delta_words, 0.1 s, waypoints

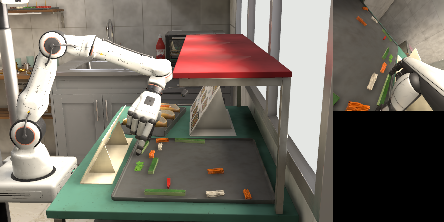R -99 515 1394, -25 97 5, -20 0 -98, 76, tips 21 0 177, 21 133 178, 9 61 96, -14 57 86, -30 57 78. Base. Camera 540, -1 27 96, 100 2 0

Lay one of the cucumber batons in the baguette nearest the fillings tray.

R up 15 away 5 close 15t500507501i500494501m500500495r500501495l500502496 B500500500
